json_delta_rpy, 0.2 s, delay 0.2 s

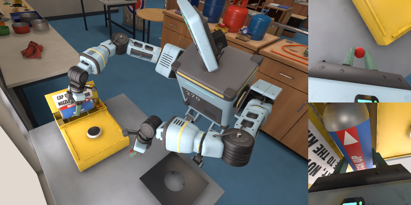R 638 -444 111, 28 -4 -96, 12 99 0, 65. L 556 -55 67, 22 -28 -93, -80 -60 -1, 29. Base. Camera 860 307 792, -57 -49 -66, -70 71 8

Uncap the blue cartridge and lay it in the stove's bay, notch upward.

{"right": {"position": {"x": -0.8, "y": 1.0, "z": -3.8}, "rotation": {"roll": 0.0, "pitch": 0.5, "yaw": 0.0}, "grip": 0.50}, "left": {"position": {"x": 0.3, "y": 0.0, "z": -3.7}, "grip": 0.01}}
